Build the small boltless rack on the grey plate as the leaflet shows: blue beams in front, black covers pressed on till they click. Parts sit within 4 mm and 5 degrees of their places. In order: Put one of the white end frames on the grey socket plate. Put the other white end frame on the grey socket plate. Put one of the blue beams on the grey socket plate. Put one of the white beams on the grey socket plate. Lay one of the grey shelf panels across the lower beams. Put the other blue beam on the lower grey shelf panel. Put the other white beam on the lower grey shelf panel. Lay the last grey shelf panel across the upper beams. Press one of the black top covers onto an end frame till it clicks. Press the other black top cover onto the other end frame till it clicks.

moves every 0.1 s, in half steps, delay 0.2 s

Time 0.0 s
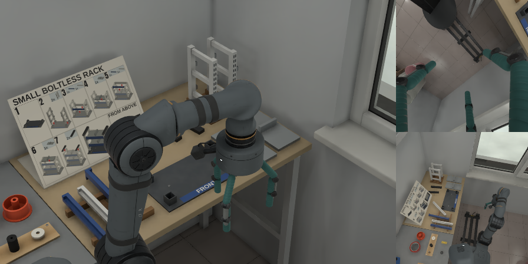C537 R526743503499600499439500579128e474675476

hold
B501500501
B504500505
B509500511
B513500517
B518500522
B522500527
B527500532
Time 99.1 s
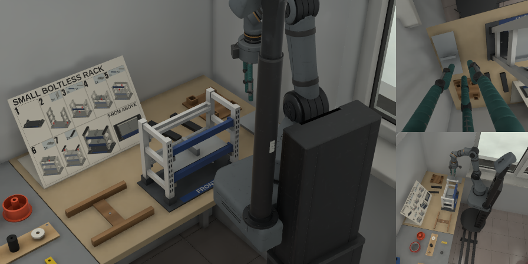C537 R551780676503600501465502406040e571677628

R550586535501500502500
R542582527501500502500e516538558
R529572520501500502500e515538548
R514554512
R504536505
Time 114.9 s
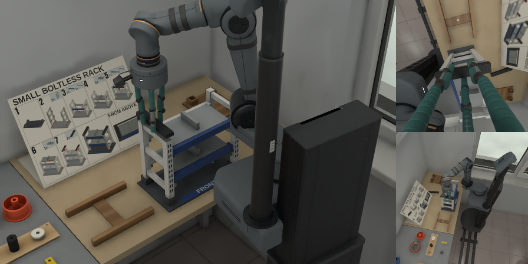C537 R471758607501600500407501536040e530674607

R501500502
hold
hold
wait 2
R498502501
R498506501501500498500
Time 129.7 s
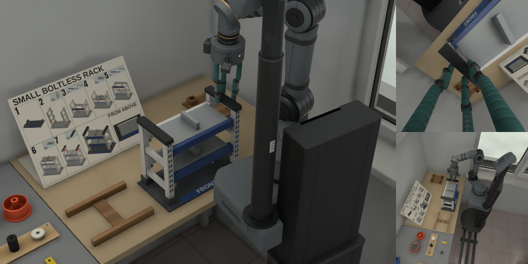C537 R524763650497600504422500437044e572674612

hold
R500488500500500500520
R500466500
R498444501
R498430501499500498500
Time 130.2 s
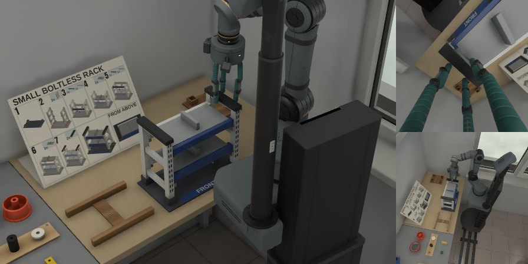C537 R524762650497600504422500437055e572674612

R498426501e502500506
R498430501
R502444499
R500462500
R498478501
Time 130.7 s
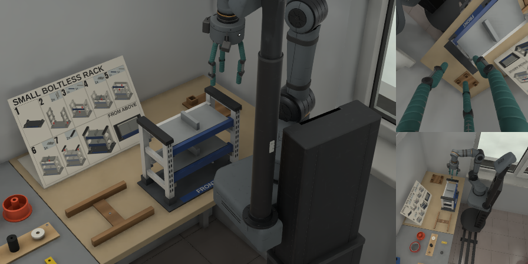C537 R524744650498600504422501437075e573674612

hold
hold
hold
hold
hold
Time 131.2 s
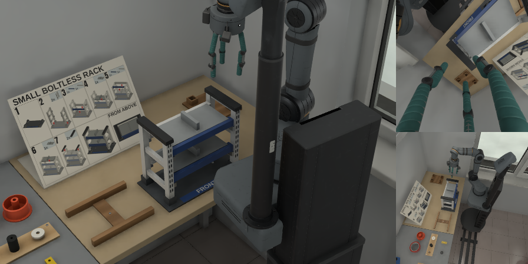C537 R524739650498600504422501437075e572674612

hold
hold
hold
hold
hold
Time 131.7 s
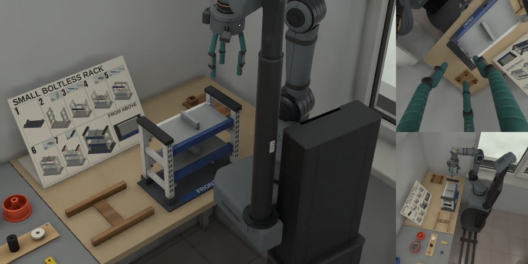C537 R524739650498600504422501437075e572674612

hold
hold
hold
hold
hold
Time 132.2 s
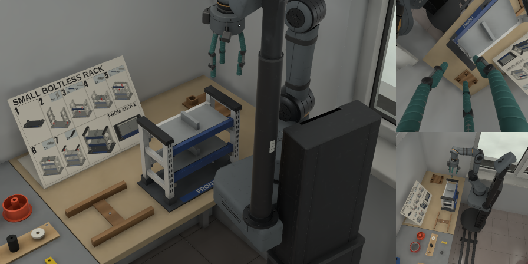C537 R524739650498600504422501437075e572674612

done
